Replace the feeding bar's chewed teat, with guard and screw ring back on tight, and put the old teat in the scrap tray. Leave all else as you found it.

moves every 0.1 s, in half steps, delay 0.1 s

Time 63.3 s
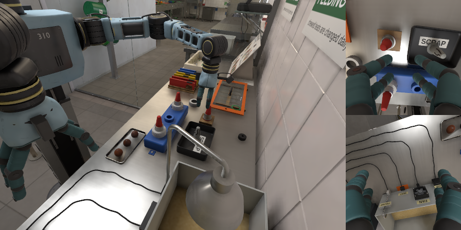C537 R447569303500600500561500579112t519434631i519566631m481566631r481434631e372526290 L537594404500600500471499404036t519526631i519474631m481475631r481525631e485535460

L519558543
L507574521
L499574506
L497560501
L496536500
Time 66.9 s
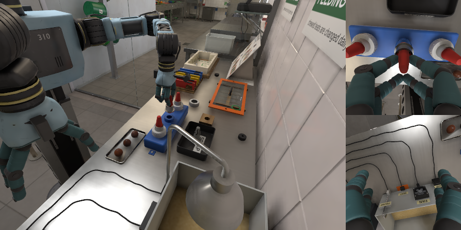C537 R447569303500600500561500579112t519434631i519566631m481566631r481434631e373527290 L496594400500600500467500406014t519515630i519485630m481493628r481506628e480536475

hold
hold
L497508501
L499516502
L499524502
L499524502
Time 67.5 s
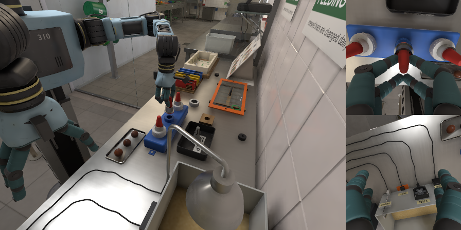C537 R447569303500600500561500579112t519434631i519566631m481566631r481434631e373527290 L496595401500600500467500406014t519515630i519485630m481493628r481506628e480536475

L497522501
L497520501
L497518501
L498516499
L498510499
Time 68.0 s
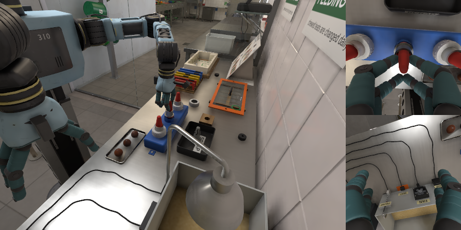C537 R447569303500600500561500579112t519434631i519566631m481566631r481434631e373527290 L496600401500600500467500406014t519515630i519486630m481493628r481506628e480537475

hold
hold
hold
Lt500495499i500508497m500503499r500497499
Lt500498499i500503499m500501499r500499499
L497498501500498500500t500501500i500499500m500499500r500501500
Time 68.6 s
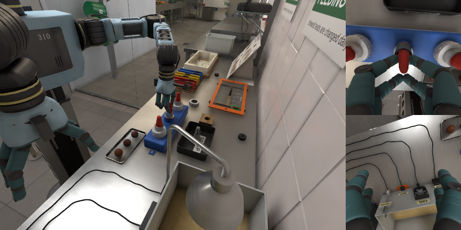C537 R447569303500600500561500579112t519434631i519566631m481566631r481434631e373527290 L496602401500600500467500406014t519516630i519485630m481493628r481506628e480538475

Lt500503500i500497500m500497500r500503500
Lt500505500i500495500m500495500r500505500
L497496501500498500500t500518500i500482500m500479502r500522502
L497480501t500520501i500480501m500474503r500526503
L497458501t500514500i500484500r500523502
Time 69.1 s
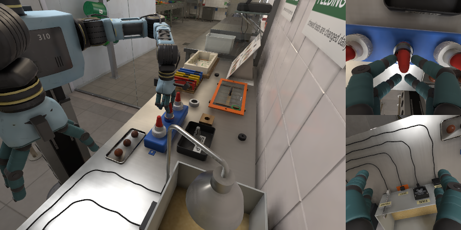C537 R447569303500600500561500579112t519434631i519566631m481566631r481434631e373527290 L496602401500600500468500405027t519522630i519479631m481487628r481512628e480538475

L497432501t500506500m500486501r500515501e499476497
L498412499m500493500
L501410503m500496500
L505422512i500499500
L521446533
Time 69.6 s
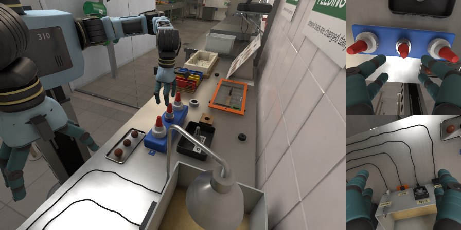C537 R447569303500600500561500579112t519434631i519566631m481566631r481434631e372526290 L496588401500600500468500405057t519537631i519464631m481464631r481536631e480534476

L539470556
L558492581
L569506598
L577518606
L578526608501502498500
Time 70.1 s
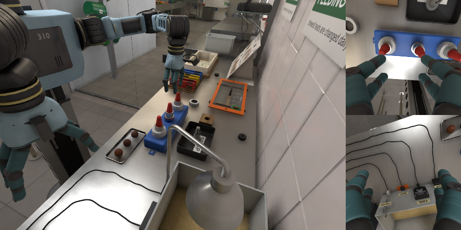C537 R447569303500600500561500579112t519434631i519566631m481566631r481434631e372526290 L506582413499600500468500405057t519537631i519463631m481463631r481537631e475535483

L578532608
L578538608
L577544606
L573550604
L567554594503502499500
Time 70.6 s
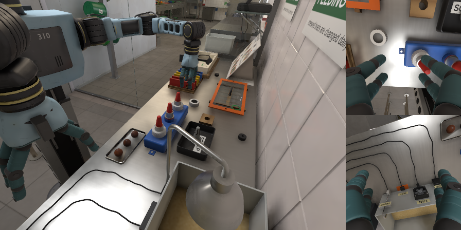C537 R447569303500600500561500579112t519434631i519566631m481566631r481434631e372526290 L523589435499600499468499405057t519537631i519463631m481463631r481537631e470539491

L556560580
L539570556
L520578530
L507576513
L500566504
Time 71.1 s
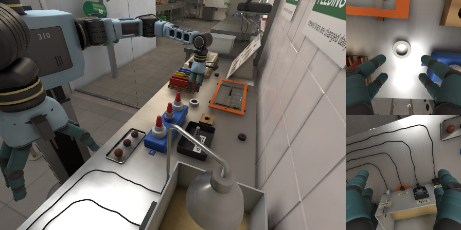C537 R447569303500600500561500579112t519434631i519566631m481566631r481434631e372526290 L534603450498600500467500406057t519537631i519463631m481463631r481537631e470541491

L497542501
L497522501499500497500
hold
hold
hold
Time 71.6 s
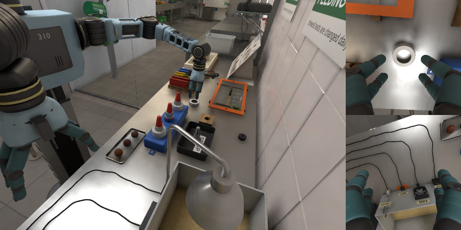C537 R447569303500600500561500579112t519434631i519566631m481566631r481434631e372526290 L535612451499600500467500406057t519537631i519463631m481463631r481537631e470542490

L499514497
L499532497
L499552497e517502484
L499560497e517500484
L498556499
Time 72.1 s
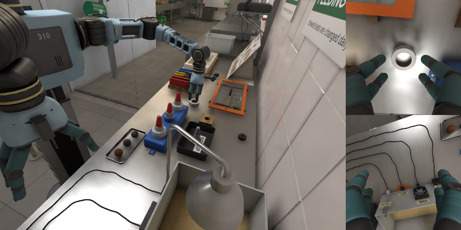C537 R447569303500600500561500579112t519434631i519566631m481566631r481434631e372526290 L535617451499600500467500406057t519537631i519463631m481463631r481537631e471542489

L498544499
L497524501
L496510500
hold
hold
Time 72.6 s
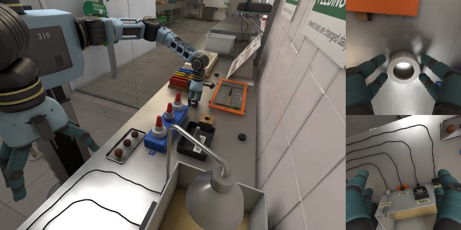C537 R447569303500600500561500579112t519434631i519566631m481566631r481434631e372526290 L535626451499600500467500406057t519537631i519463631m481463631r481537631e473543487

hold
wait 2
Lt500495500i500505500m500505500r500495500
L498498499
L498498499500498500500t500495500i500505500m500505500r500495500
Lt500495500i500505500m500505500r500495500
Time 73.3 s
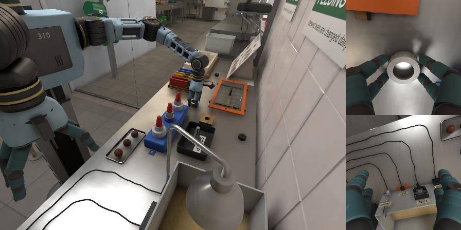C537 R447569303500600500561500579112t519434631i519566631m481566631r481434631e372526290 L535626451500600500467500406050t519533631i519467631m481467631r481533631e473543487

Lt500495500i500505500m500505500r500495500
L497498501500498500500i500505500m500505500r500495500
Lt500499500i500505500m500501500r500495500
L497494501501498498500t500498499m500505499
L498480499501498498500t500491498i500513497m500514497r500487497
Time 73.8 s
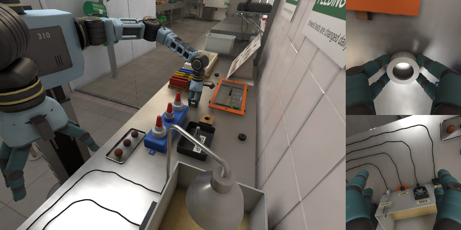C537 R447569303500600500561500579112t519434631i519566631m481566631r481434631e372526290 L535626451499600500468500405042t519529631i519471631m481470631r481529631e473543487

L496460498t500485497i500521494m500523494r500479494
L496432498t500485496i500523492m500524493r500476492
L496408500i500522493
L496394498
L494392495
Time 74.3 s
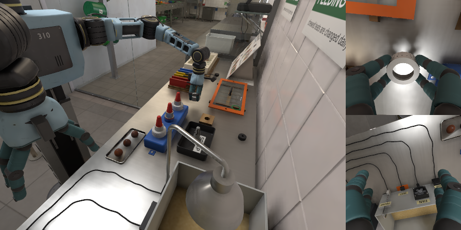C537 R447569303500600500561500579112t519434631i519566631m481566631r481434631e372526290 L535614451500600500469500405038t519526630i519473631m481472631r481527631e471542489

L482402478i500522493
L469414455501498503500
L450424430501496503500
L439430409
L431436398500496500500
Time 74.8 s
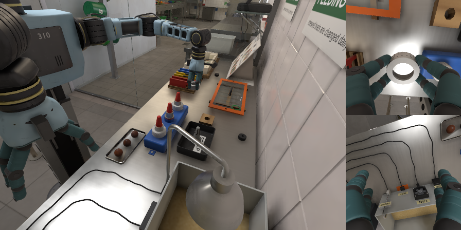C537 R447569303500600500561500579112t519434631i519566631m481566631r481434631e372526290 L530595443500600500470500405038t519526630i519473631m481472631r481527631e470540491

L427442392499496502500
L423448390499496502500e527480464
L423452387499496502500e531476457
L421460386499496502500e535474448
L423466387499494502500e535474444
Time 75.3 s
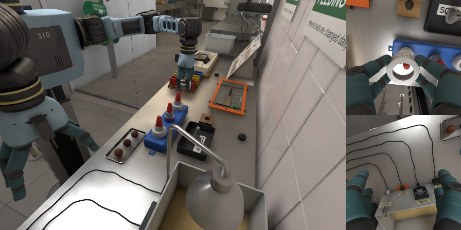C537 R447569303500600500561500579112t519434631i519566631m481566631r481434631e373526290 L515583420501600501473501404038t519526630i519473631m481472631r481527631e474536486

L428478394e534472437
L435490407499496502500e530478441
L451514433
L468534457
L481546479
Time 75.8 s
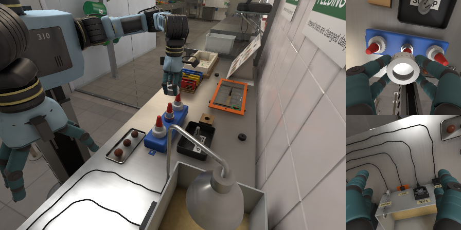C537 R447569303500600500561500579112t519434631i519566631m481566631r481434631e373526290 L502581401500600501476501403038t519526630i519473631m481472631r481527631e480532475

L490546493
L496532498
L497516501
hold
hold
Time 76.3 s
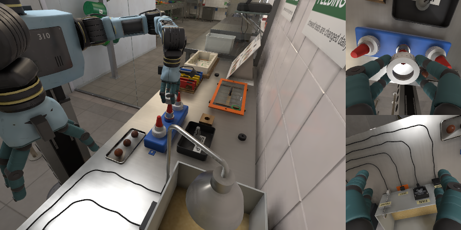C537 R447569303500600500561500579112t519434631i519566631m481566631r481434631e372526290 L501589399500600500476500403038t519526630i519473631m481472631r481527631e481534473

hold
L497516501
L499538502
L499558502
L499568502
L497568501
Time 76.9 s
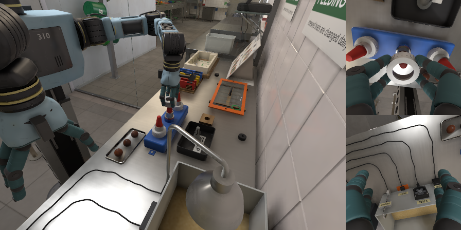C537 R447569303500600500561500579112t519434631i519566631m481566631r481434631e372526290 L501594399499600500476500403038t519526630i519473631m481472631r481527631e481535473

L497562501
L496546500
L497532501
L497520501
L497514501
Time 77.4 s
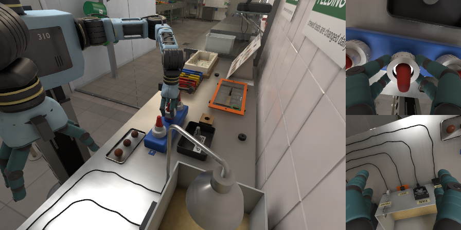C537 R447569303500600500561500579112t519434631i519566631m481566631r481434631e372526290 L501606399499600500476500403038t519526630i519473631m481472631r481527631e482538472

hold
hold
hold
hold
L498502499
L498506499
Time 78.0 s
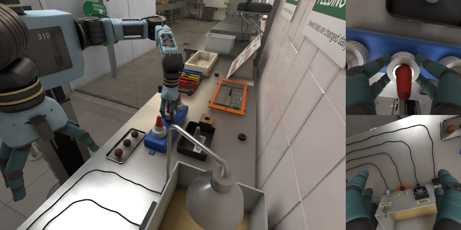C537 R447569303500600500561500579112t519434631i519566631m481566631r481434631e372526290 L501608399500600500476500403038t519526630i519473631m481472631r481527631e482539472

L497510501
L496510500
hold
hold
L497500501
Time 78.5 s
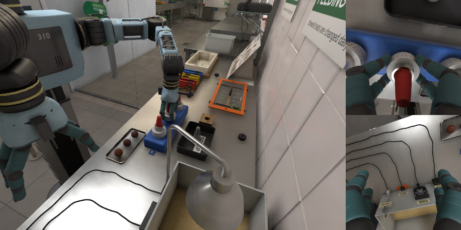C537 R447569303500600500561500579112t519434631i519566631m481566631r481434631e372526290 L501610399499600500476500403037t519526630i519473631m481472631r481528631e482540472

hold
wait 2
L497500501501510498500t499488498i501521494m501523493r501477493
L497498501501524498500i501521494m501523493r501477493e501494498
L497500501500546500500t499488497i501521493m501523492r501477492
L497500501500568500500i501521494m501523493r501477493
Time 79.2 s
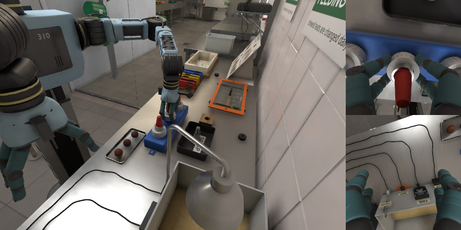C537 R447569303500600500561500579112t519434631i519566631m481566631r481434631e372526290 L501610399500600500471500404037t519526630i519473631m481472631r481528631e482539472

L496500503500596500500i501521494m501523493r501477493
L496500503500616500500i501521494m501523493r501477493e499496497
L496500503500630500500i501521493m501523492r501477492
L496500503500634500500i501521493m501523492r501477492
L496500503500636500500i501521493m501523492r501477492
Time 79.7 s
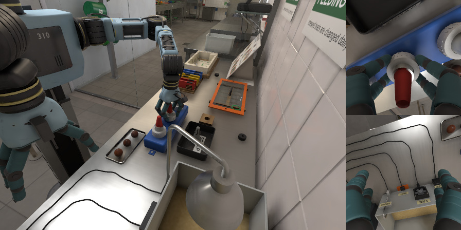C537 R447569303500600500561500579112t519434631i519566631m481566631r481434631e372526290 L501610399500600500417500445037t519526630i519473631m481472631r481528631e482539472

L499500502500636500500i501521493m501523492r501477492
L499500502500636500500i501521493m501523493r501477493e500496496
L499500502500636500500i501521493m501523493r501477493
L499500502500636500500i502521494m502523493r502477493
L499500502499636502500i502521494m502523493r502477493
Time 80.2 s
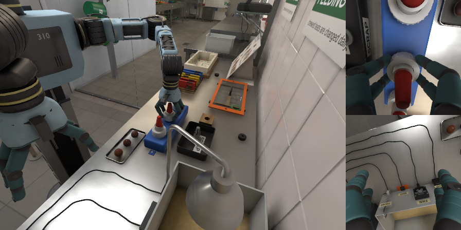C537 R447569303500600500561500579112t519434631i519566631m481566631r481434631e372526290 L500610399500600501409500540037t519526630i519473631m481472631r481528631e482539471

L499500502499636502500i502521494m502523493r502477493e501498498
L499500502500636500500i502521494m502523493r502477493
L499500502500636500500i502521493m502523492r502477492
L499500502500636500500i502521493m502523492r502477492
L500500500500636500500i502521493m502523492r502477492e501498498
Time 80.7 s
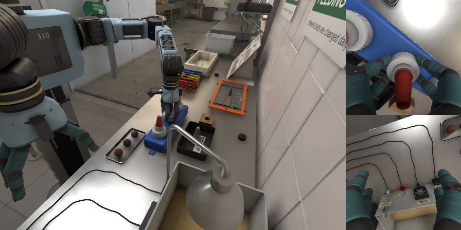C537 R447569303500600500561500579112t519434631i519566631m481566631r481434631e373526290 L500610399500600501484499599037t519526630i519473631m481472631r481528631e482539472

L500500500500636500500i502521493m502523493r502477493
L500500500500636500500i502521493m502523493r502477493
L500500500499636502500i502521493m502523493r502477493
L498500499499636502500i502521493m502523493r502477493e499498497
L498500499500636500500i502521493m502523493r502477493
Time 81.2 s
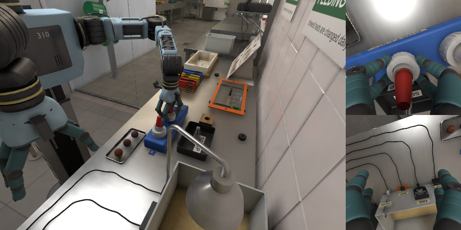C537 R447569303500600500561500579112t519434631i519566631m481566631r481434631e372526290 L500610399500600500575500567037t519526630i519473631m481472631r481528631e482539472

L498500499500636500500i502521493m502523493r502477493
L498500499500636500500i502521493m502523493r502477493
L498500499500636500500i502521493m502523493r502477493e501496494
L498500499500636500500i502521493m502523493r502477493
L497500501500636500500t499488497i502521493m502523492r502477492
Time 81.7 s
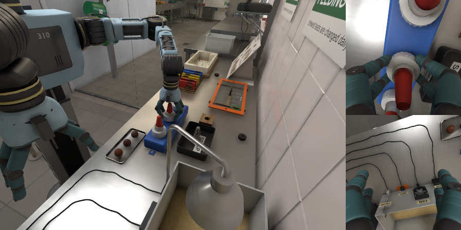C537 R447569303500600500561500579112t519434631i519566631m481566631r481434631e373526290 L501611399500600500596500473037t519526630i519473631m481472631r481528631e482539472

L496500500500628500500i502521493m502523492r502477492
L496500500500592500500i502521493m502523492r502477492
Li502521493m502523493r502477493
Li502521493m502523493r502477493
Li502521493m502523493r502477493
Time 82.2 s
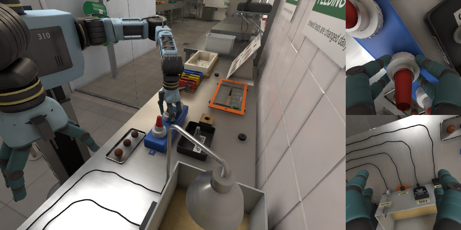C537 R447569303500600500561500579112t519434631i519566631m481566631r481434631e372526290 L501611399500600500549500413037t519526630i519473631m481472631r481528631e482539472

Li502521493m502523493r502477493
Li502521493m502523493r502477493
Lt499494499i501511497m501512497r501488497
Lt500499500i500499500m500499500r500499500
L496500500500494500500t500502500i500498500m500498500r500502500
L496500500500488500500t500504500i500496500m500496500r500504500
L496500500500472500500t500508500i500492500m500492500r500508500
L497498501500452500500t500509500i500491500m500492500r500509500e502494492
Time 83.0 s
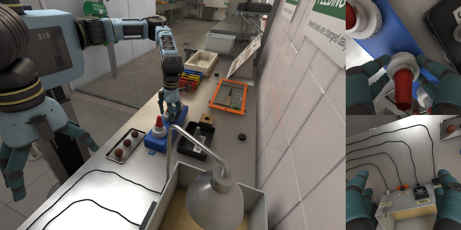C537 R447569303500600500561500579112t519434631i519566631m481566631r481434631e372526290 L501611399500600500550500413042t519529631i519470631m481470631r481530631e482539472

L498498499500426500500i500494500m500495500r500505500
L500498500500398500500t500503500
L497498501500376500500
L497498501502366501500
L497498501500362500500e502498492
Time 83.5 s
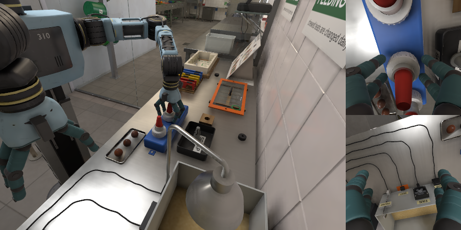C537 R447569303500600500561500579112t519434631i519566631m481566631r481434631e372526290 L501611399500600500589500454058t519537631i519463631m481463631r481537631e482539472

L497500501500360500500
L497500501500360500500
L497498501500360500500
L497498501500360500500e502500496
L498498499500360500500
